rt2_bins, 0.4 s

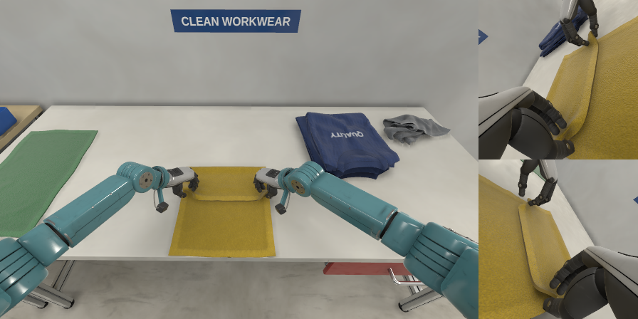R 570 -83 832, 14 0 -99, 74 66 10, 16, tips 15 32 124, 21 63 125, 4 64 125. L 574 170 833, 14 0 -99, -73 68 -10, 20, tips 15 -29 124, 21 -64 125, 4 -64 125. Base. Head 0 46. Camera 124 0 1445, 70 0 -72, 0 -100 0

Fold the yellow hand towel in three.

0 120 121 129 128 132 128 181 128 124 128 128 131 128 128 132 128 120 136 129 128 133 128 179 128 131 128 128 124 127 128 124 127 128 128 128 128 128
